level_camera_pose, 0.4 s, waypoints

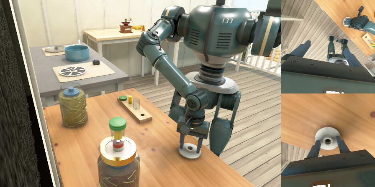R 206 544 616, 1 100 -1, -93 1 38, 53. L 415 131 615, 0 100 0, -85 0 53, 110. Base. Camera 568, 1 45 89, 100 -2 0
R551636404501600499407501538053 L604533404500600500415500553110 B500500500

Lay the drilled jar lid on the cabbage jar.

R551636404501600499407501538023
